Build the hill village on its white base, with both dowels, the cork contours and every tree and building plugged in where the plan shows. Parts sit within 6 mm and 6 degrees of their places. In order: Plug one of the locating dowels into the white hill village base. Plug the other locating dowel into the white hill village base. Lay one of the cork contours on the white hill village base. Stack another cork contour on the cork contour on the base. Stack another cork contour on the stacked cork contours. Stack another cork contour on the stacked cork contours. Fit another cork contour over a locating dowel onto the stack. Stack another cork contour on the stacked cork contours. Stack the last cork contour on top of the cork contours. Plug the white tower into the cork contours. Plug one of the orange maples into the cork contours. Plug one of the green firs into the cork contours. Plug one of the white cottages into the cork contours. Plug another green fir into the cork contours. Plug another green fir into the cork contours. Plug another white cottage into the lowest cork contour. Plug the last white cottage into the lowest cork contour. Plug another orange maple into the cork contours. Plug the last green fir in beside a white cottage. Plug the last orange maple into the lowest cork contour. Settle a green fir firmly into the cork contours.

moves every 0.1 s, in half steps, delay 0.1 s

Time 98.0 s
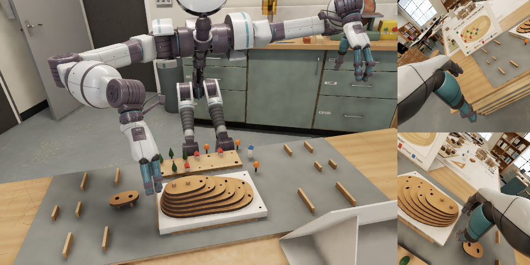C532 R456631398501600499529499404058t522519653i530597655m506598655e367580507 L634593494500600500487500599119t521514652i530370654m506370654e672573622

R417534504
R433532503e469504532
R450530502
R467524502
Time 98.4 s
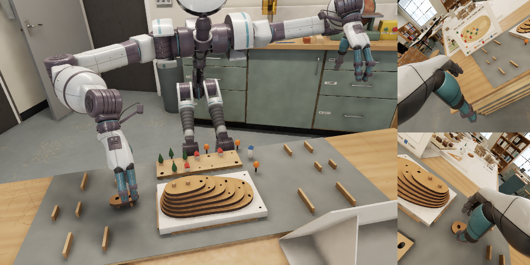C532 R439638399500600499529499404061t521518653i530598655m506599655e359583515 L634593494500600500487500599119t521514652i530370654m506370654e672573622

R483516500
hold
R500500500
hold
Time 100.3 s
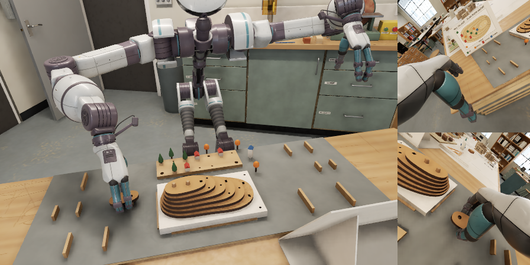C532 R435648399500600499529499404048t522523653i530591655m506592655e357586517 L634593494500600500487500599119t521514652i530370654m506370654e672573622

Rt500504500i500494500m500494500
Rt500502499i500498499m500499499
Rt500508499i500496499m500499499
Rt501514497i500493498m500497498
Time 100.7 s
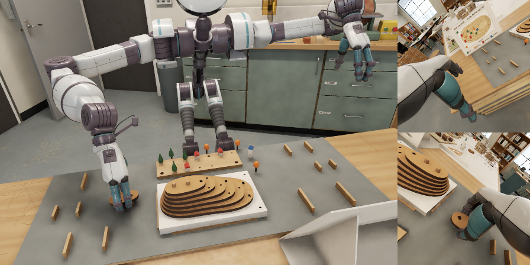C532 R435648399500600499529499404044t522523653i530588655m506588655e357586517 L634593494500600500487500599119t521514652i530370654m506370654e672573622

Rt501515498i500492499m500496499
Rt501515497i500490498m500495499
Rm500494499
hold
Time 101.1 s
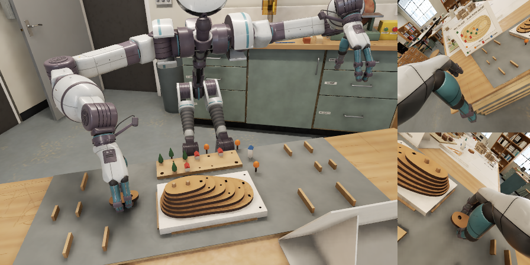C532 R435648399500600499529499404042t522526653i530588655m506589654e357586517 L634593494500600500487500599119t521514652i530370654m506370654e672573622

hold
R502482501
R509464501
R530448499
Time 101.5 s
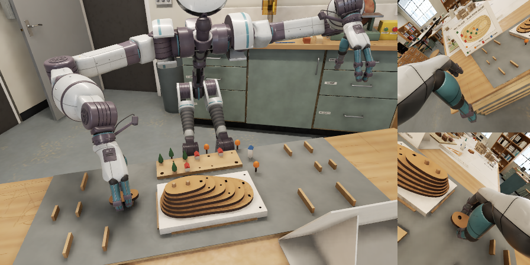C532 R435646399500600499529499404042t522526653i530588655m505588655e357586517 L634593494500600500487500599119t521514652i530370654m506370654e672573622

R554446496
R575444493502500501500e540474459
R588446492e544472457
R594450494
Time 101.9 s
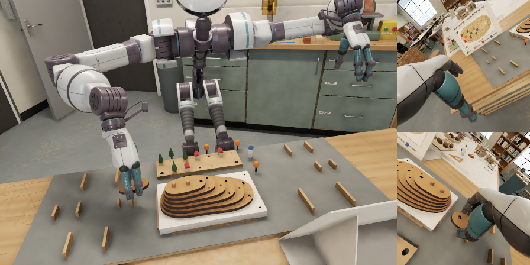C532 R447634398500600500529500404042t522526653i530588655m505588655e362582512 L634593494500600500487500599119t521514652i530370654m506370654e672573622

R595458495
R598460491
R595472492
R584486494
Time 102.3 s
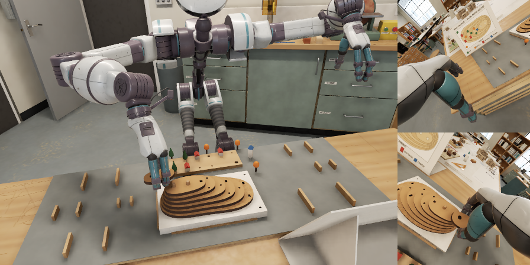C532 R467626396500600500529500404042t522526653i530588655m505588655e373578502 L634593494500600500487500599119t521514652i530370654m506370654e672574621

R567498495
R540514498e525496485
R517522500498500499500e508502496
R503516499
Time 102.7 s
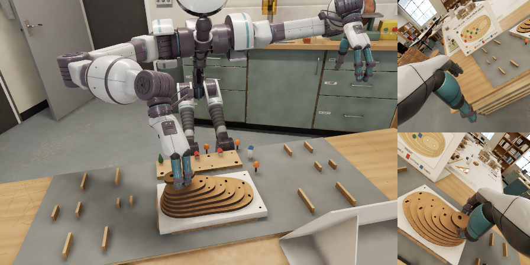C532 R479626395499600500529500404042t522526653i530588655m505588655e382577495 L635593494500600500487500599119t521514652i530370654m506370654e672574622

hold
hold
R502500501
hold
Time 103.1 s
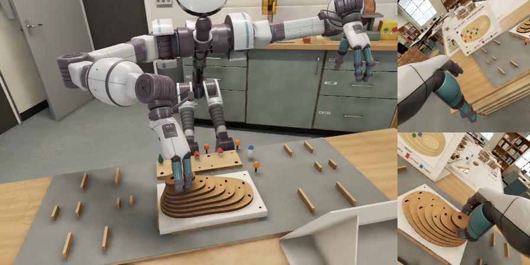C532 R480628395500600500529500404042t522526653i530588655m505588655e382577495 L634593494500600500487500599119t521514652i530370654m506370654e672574622

hold
R500506500
R500512500499502502500
R500514500
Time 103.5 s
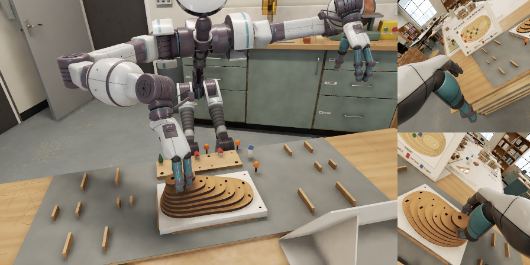C532 R480628395500600499529500404042t522526653i530588655m505588655e382577495 L634593494500600500487500599119t521514652i530370654m506370654e672574622

R500512500
R500508500
R500504500
hold
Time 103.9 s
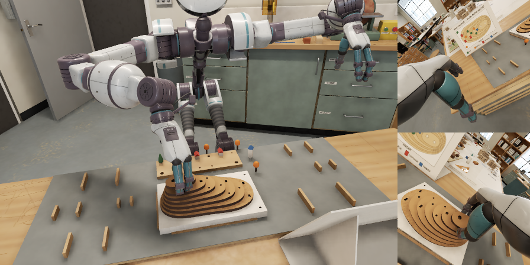C532 R480630395499600499528499404042t522525653i530588655m505588655e382578495 L634593494500600500487500599119t521514652i530370654m506370654e672574622

hold
Rt500507499i500495499m500497499
Rt500501500i500500501m500499500
Rt500499500i500501500m500501500
Ri500501500
Rt500499500i500501500m500501500
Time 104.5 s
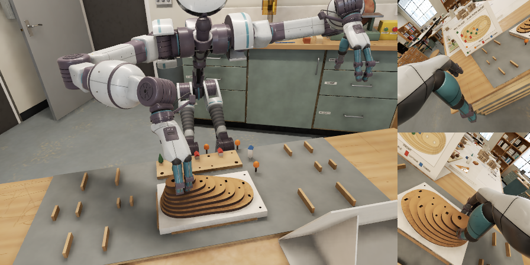C532 R480630395499600499528499404045t521524653i530589655m505589655e382578495 L634593494500600500487500599119t521514652i530370654m506370654e672574622

Ri500502500m500502500
Rt500496500i500506500m500506500
Rt500495500i500509500m500506500
Rt500497500i500505500
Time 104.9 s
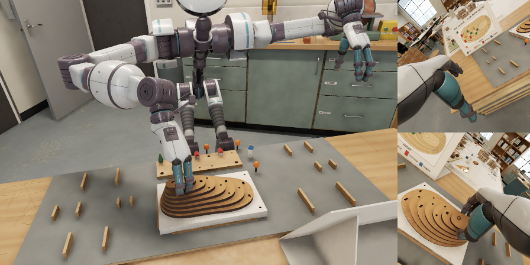C532 R480630395499600499528499404051t521521653i530593655m505592654e382578495 L634593494500600500487500599119t521514652i530370654m506370654e672574622

hold
Rt500501500
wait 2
R500486500
R500470500
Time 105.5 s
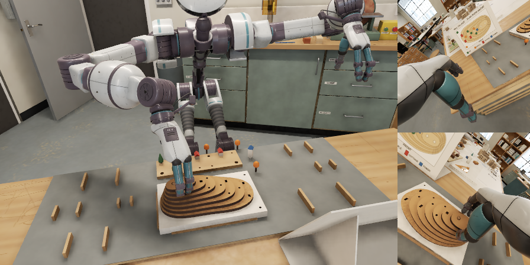C532 R480630395499600499528499404056t521520653i530596655m505596655e382578495 L634593494500600500487500599119t521514652i530370654m506370654e672574622

R500462500
R500466500
R500480500
hold
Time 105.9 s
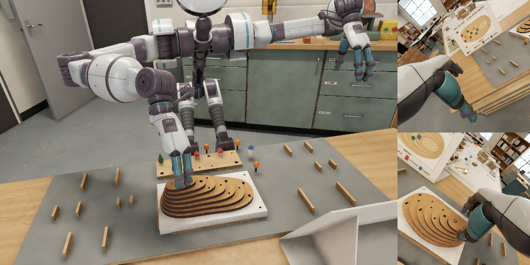C532 R480623395499600499528499404056t521520653i530596655m505596655e382576495 L634593494500600500487500599119t521514652i530370654m506370654e672574622

hold
R500500500
hold
Rt500497501i499505501m500494497
Rt500486502i496516502m501475484
Rt501478501i494524500m502466465
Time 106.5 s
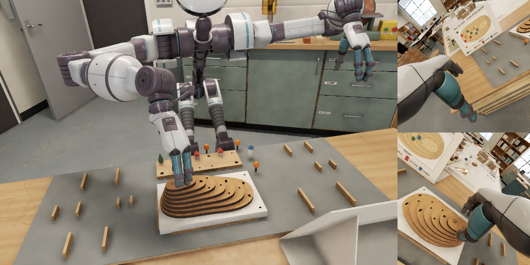C532 R480623395499600499528499404056t521519653i530597655m505595654e382576495 L634593494500600500487500599119t521514652i530370654m506370654e672574622

Rt501475499i493523498m503467450
Rt500479497i495517496m502484458
Ri497509497m501494475
Rm500499490
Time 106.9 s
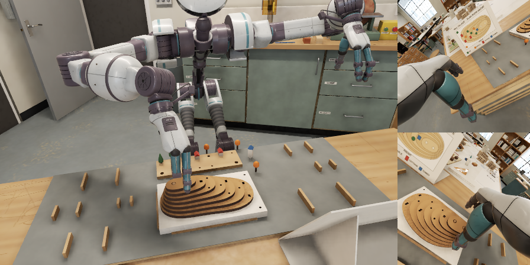C532 R480623395499600499528499404079t522492653i523626654m508555603e382576495 L634593494500600500487500599119t521514652i530370654m506370654e672574622

hold
R503500502t500501500i500498500
R514502512502504501500t500505501i500494500
R526506525501510503500t500508501i500492500
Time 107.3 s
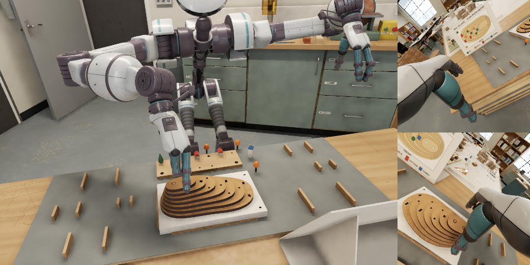C532 R480623395499600499528499404082t521487652i522623655m508554593e383576495 L634593494500600500487500599119t521514652i530370654m506370654e672574622

R541510543499518504500t500510501i500492499
R555512557501522506500t500510500i500491499
R565514568501526506500t500510500i500490500
R571516573500528507500t500510500i500490500e555486472
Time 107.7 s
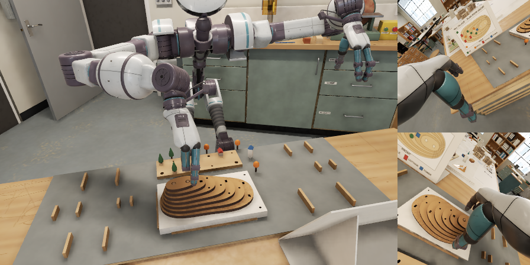C532 R488625403497600500517500402065t521498653i522612655m508554593e386575493 L634593494500600500487500599119t521514652i530370654m506370654e672574622

R574516577502530508500t500511500i500490500e565486469
R576516576502528508500t500512500i500489500e576486467
R575516575502528508500t500512500i500489500
R575516575502530508500t500511500i501489500
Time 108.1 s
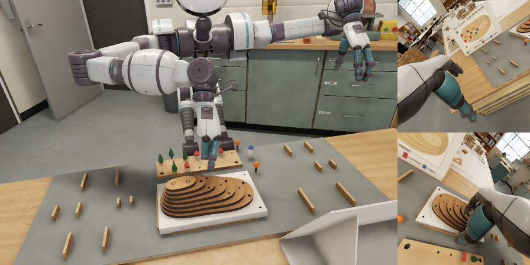C532 R503628419493600501497501400045t521511653i522599655m508554593e398573487 L634593494500600500487500599119t521514652i530370654m506370654e672574622

R574518577502530508500t500510500i501489500
R574516577502530508500t500510500i500495500
R574516577502530508500t500510500i500495500e607464478
R573514574503528507500t500499500i500498500e613428487
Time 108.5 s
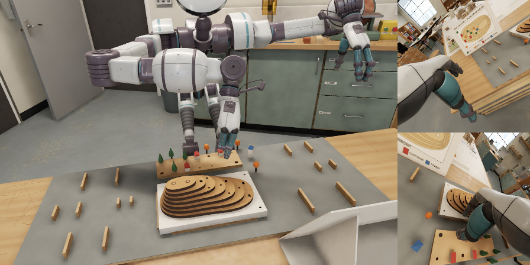C532 R518632434489599503475501403026t521524653i523586655m508554593e416573480 L634593494500600500487500599119t521514652i530370654m506370654e672574622

R564510566503526507500t500502499i501492499m500500498e609416497 Le499496504
R555510557503522507500t500501500i500499500m500501500e597426503 Le499496504
R541510543501518506500t500504500e582438507
R530504530502512504500t500504500m500500501e559452509
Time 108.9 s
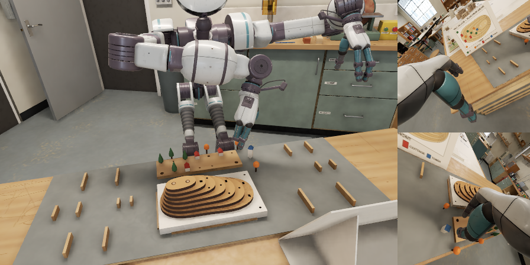C532 R532635448486599507458500409019t521528653i523581654m508554592e437558478 L635593494500600500487500599119t521514652i530370654m506370654e672573622

R516500516502506501500t500502500i500498500e530474506
R505502506t500507499i501492499m500500497e511490502
Rt500501500i500501500m500500501e500500500
Rm500500501
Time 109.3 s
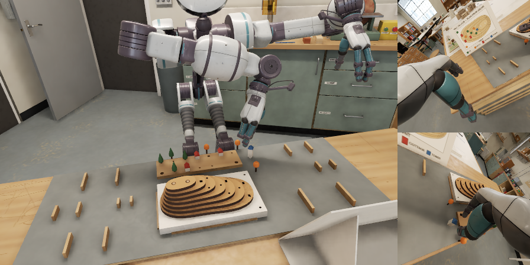C532 R536635453485599508453500412015t522532653i523581655m509554592e446551479 L635593494500600500487500599119t521514652i530370654m506370654e672573622

Rt500498501
R501500498
R508512496
R514526493
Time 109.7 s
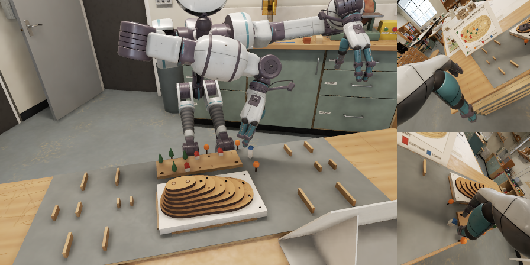C532 R536636452485599508453500412017t521532653i523584655m509554593e445552479 L635593494500600500487500599119t521514652i530370654m506370654e672573622

R516536494
R511540495
R504534498500500500500
R500524500
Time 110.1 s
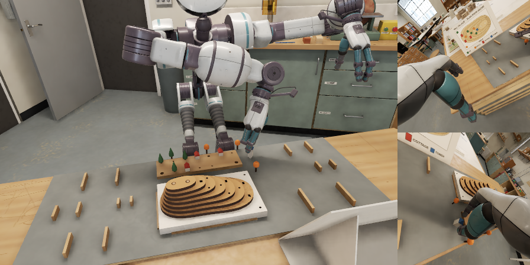C532 R539642451485598508453500412017t521532654i523584655m509554593e449556478 L635593494500600500487500599119t521514652i530370654m506370654e672573622

R499512502
hold
hold
Rt500503500i500499500
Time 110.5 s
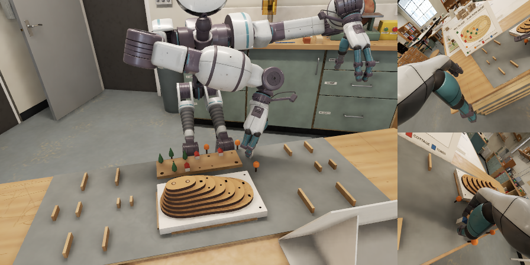C532 R539645451485599508453500412017t521532654i523584655m509554593e449558478 L634593494500600500487500599119t521514652i530370654m506370654e672573622

Rt500507500i500495500
hold
Rt500506500i501495500
Rt500505500i501495500
Rt500505500i501495500
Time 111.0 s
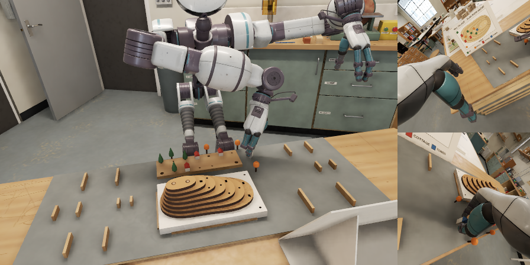C532 R539645451485599508453500412008t522539654i523579655m509554593e449558478 L634593494500600500487500599119t521514652i530370654m506370654e672573622

Rt500505500i500495500
Rt500501500i500499500
Rt500504498i500496498m500500499
R500502500t500508497i501493497m500499496
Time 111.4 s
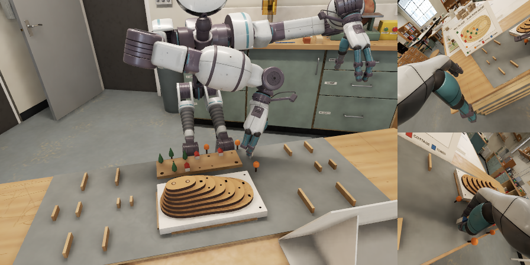C532 R539645451485599508453500412003t522542654i524576655m509554593e449558478 L634593494500600500487500599119t521514652i530370654m506370654e672573622

Rt501510497i502491497
Ri501492498m500500496
Rm500500496
Rt501508498m500500496
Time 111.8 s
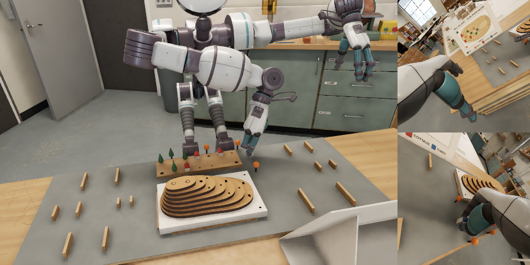C532 R539646451485599508453500412001t521543653i524575654m509554589e449558478 L634593494500600500487500599119t521514652i530370654m506370654e672573622

Rm500500496
R500496500
R498482499m500500496
R493464493500498500500
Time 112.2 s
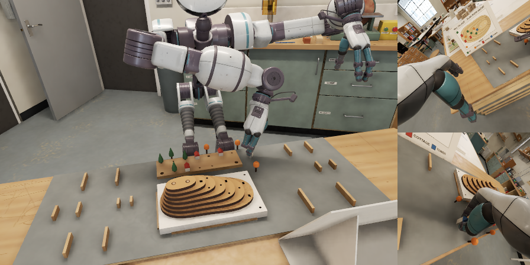C532 R539645451485599508453500412001t521543653i524575655m509554584e449558478 L634593494500600500487500599119t521514652i530370654m506370654e672573622

R480446477500492500500m500500496
R463438458500486500500
R448438441497482501500m500501498
R441444431497478501500
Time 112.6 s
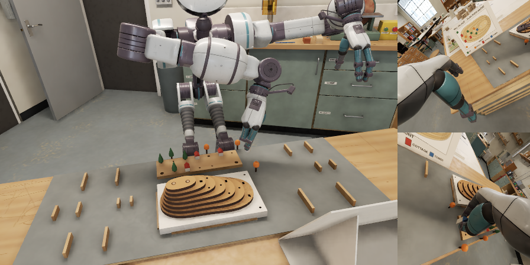C532 R535635447484598507458500409001t521543653i524575655m509554580e443552479 L635593494500600500487500599119t521514652i530370654m506370654e672573622

R437450426497476501500e419472515
R434454423498476499500e418478517
R432458422498476499500e420484518
R431462419497474501500e419490520
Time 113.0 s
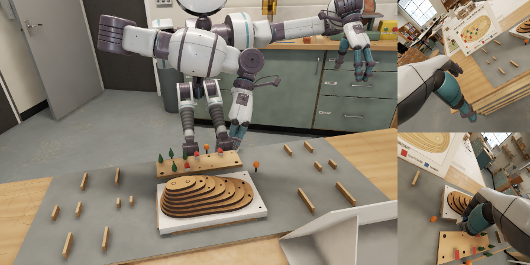C532 R522625432483598503473498404001t521543653i524575655m509555579e427546482 L634593494500600500487500599119t521514652i530370654m506370654e672573622

R431470419497474501500e424498519
R430476421497474501500e430504518
R430480418497474498500e430512518
R432490422497474498500e435516517
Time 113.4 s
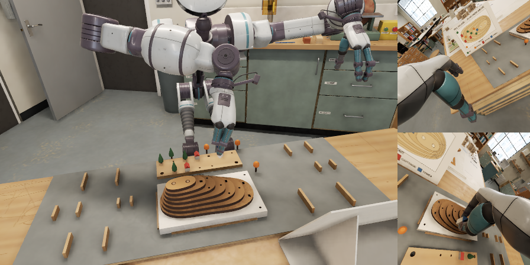C532 R507618415481598499492497400001t521543653i524575655m509555579e412545487 L634593494500600500487500599119t521514652i530370654m506370654e672573622

R441506433497478498500
R456520448497484501500
R475532469498490499500
R492532487498496499500
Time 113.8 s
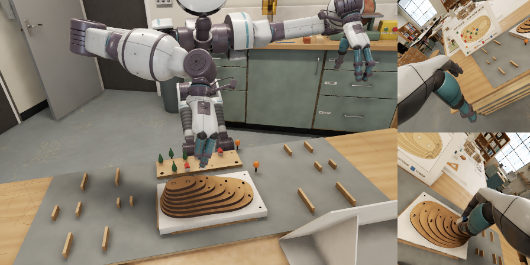C532 R494618401482598495508496400001t521543653i524575655m509555579e402549489 L634593494500600500487500599119t521514652i530370654m506370654e672573622

R500520500
hold
R500500500
hold
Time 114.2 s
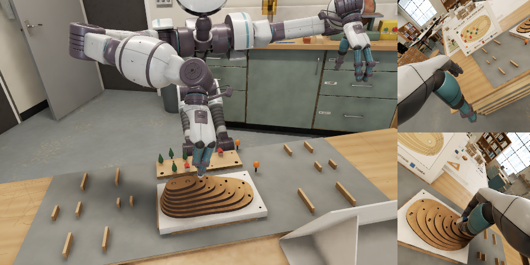C532 R493622399483598494510495401001t521543653i524575655m509555579e401552489 L634593494500600500487500599119t521514652i530370654m506370654e672573622

hold
R501506498501500498500
R501510496
R501512496501500498500
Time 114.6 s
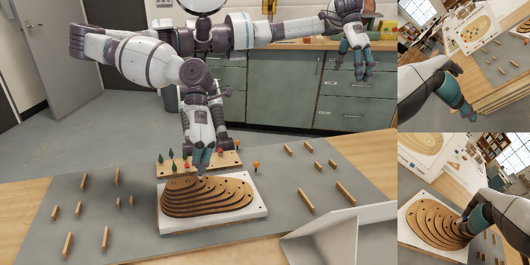C532 R493623399483598494509495401001t521543653i524575655m509555579e401552489 L634593494500600500487500599119t521514652i530370654m506370654e672573622

R501512498
R500512500
R500510500
R500506500
